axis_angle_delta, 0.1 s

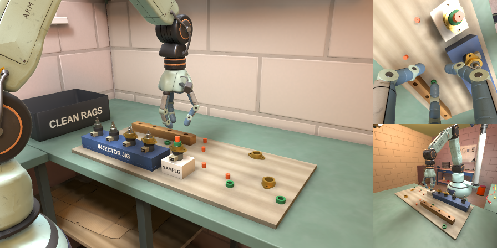R 431 113 123, -1 0 -100, -70 71 1, 40, tips 0 -28 146, 24 14 146, -24 14 146. Base. Camera -40 -561 398, 57 76 -33, 79 -61 -2

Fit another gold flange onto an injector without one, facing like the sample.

position: 4.1 -3.5 -0.9; rotation: -0.31 -0.06 -0.95 1.6; gripper: 4.0; thumb: 0.0 0.0 0.0; index: 0.1 0.0 0.0; middle: 0.0 0.0 0.0
base: 0.0 0.0 0.0
